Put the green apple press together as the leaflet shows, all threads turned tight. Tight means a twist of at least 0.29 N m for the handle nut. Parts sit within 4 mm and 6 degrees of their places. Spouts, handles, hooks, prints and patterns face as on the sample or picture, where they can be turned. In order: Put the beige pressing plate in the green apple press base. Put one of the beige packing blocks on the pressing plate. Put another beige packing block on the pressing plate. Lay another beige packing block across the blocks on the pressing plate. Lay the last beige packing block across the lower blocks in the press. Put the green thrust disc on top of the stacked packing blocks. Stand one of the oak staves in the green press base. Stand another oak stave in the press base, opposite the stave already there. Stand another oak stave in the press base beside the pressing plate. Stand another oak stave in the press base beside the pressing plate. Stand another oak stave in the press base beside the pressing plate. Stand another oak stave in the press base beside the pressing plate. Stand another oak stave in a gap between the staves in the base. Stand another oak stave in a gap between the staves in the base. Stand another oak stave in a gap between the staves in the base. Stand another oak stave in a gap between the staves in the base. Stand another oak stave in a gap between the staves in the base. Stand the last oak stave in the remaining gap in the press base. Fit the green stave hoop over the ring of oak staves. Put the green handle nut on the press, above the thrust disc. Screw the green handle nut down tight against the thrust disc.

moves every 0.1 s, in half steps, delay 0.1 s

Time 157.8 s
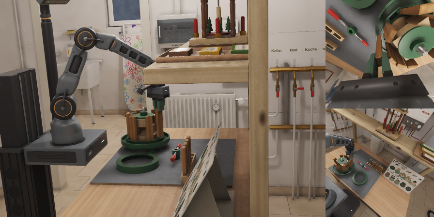C513 R489618729500600499424501565013e414531716

R495500504
R484500516502502499500
R477506521
R481516517
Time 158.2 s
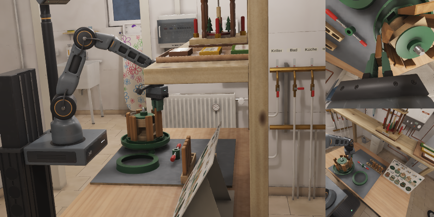C513 R487618731501600500425501566013e413530717

R491524510
R497526503
R498524501
R500524500
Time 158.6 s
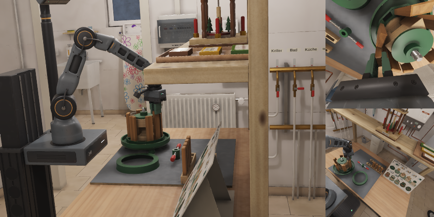C513 R485623732501600500425500566013e413530717

R500524500
R500520500
R500514500
hold
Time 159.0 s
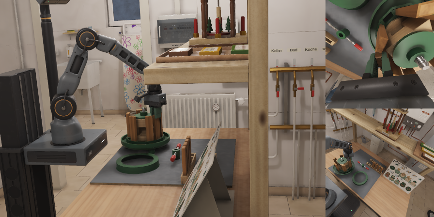C513 R485627733501600500425500566013e415531718

hold
R500508500500502500510
R500508500500502500508
R500508500500500500500
hold
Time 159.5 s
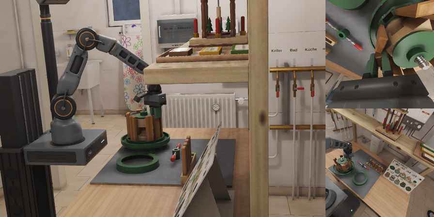C513 R485627733501600500425501566013e416531718

hold
hold
R499496498
R499482498
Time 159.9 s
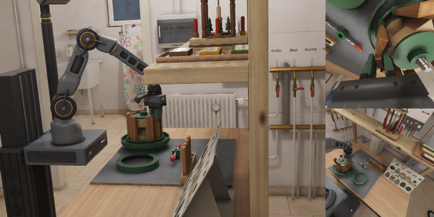C513 R485628733501600500425501566021e416532718

R501466497
R506450492500494500500
R511448482500488500511
R523468456500484500500
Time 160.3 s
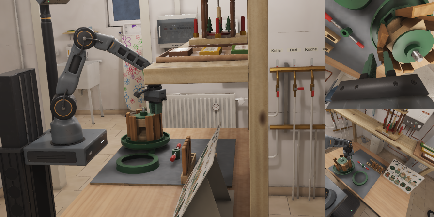C513 R485620731501600500423501564021e413530717

R534494433500482500500
R544512413500480500500
R549516405500480500500
R549518403500480500500
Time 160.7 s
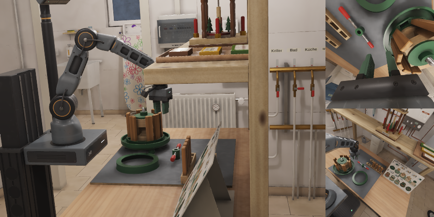C513 R493619716501600500415501553032e416531713

R549520403500480500500
R550522400500478500500
R550520400498478501500
R550520400498480501500
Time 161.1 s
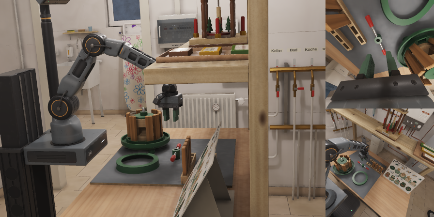C513 R504623696500600501408500539032e427537706

R551520402499480498500
R549520405499480498500
R545518410500480500500
R534514433498486501500
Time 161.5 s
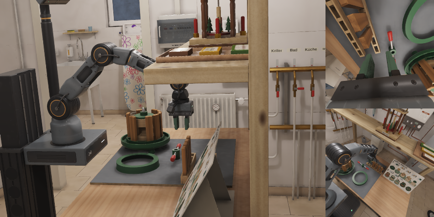C513 R515627675500600501403500525032e437547697

R522510459497492499500
R511504482499496498500
hold
hold
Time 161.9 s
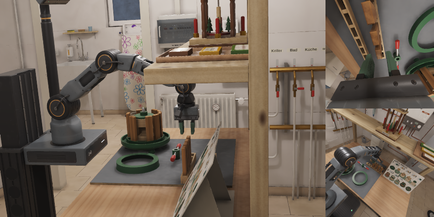C513 R519629667500600500402500519032e442554692

hold
R503512501
R504526501498500501500
R502534499
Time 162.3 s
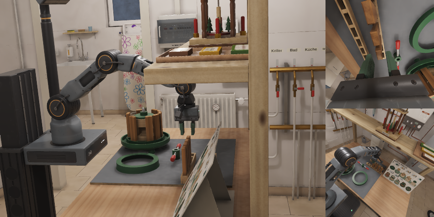C513 R519630667500600500402500519032e442555691

R500530500
R498518501
hold
hold
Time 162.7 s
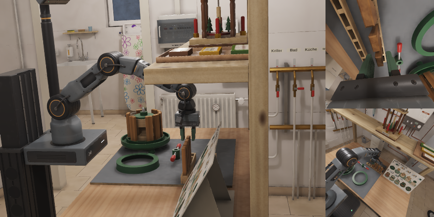C513 R519636667500600500402500519032e444557691

R502500499499500498475
hold
R500500500500500500500
hold
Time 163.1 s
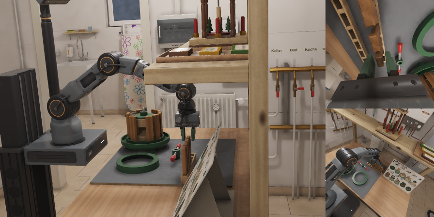C513 R519636667501600499402501519024e444557691

hold
hold
R500496500
R500482500
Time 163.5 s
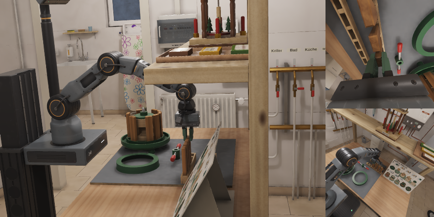C513 R519636667501600499402501519013e444557691

R500466500
R500448500500496500500
R499438504500492500500
R495442523500482500500
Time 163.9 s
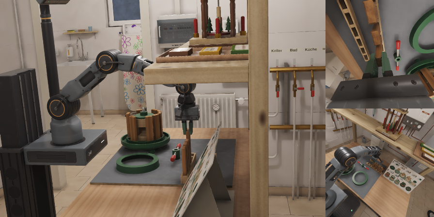C513 R519627667501600499402501518013e442555692

R489452548500472500500
R483472578501466502500
R478488596501466502500
R476496608500464500500
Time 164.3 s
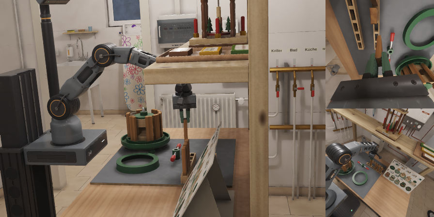C513 R516619679500600499400500497013e438548697

R475494610500462500500
R473494611501462502500
R475494610501464502500
R475496610501464502500
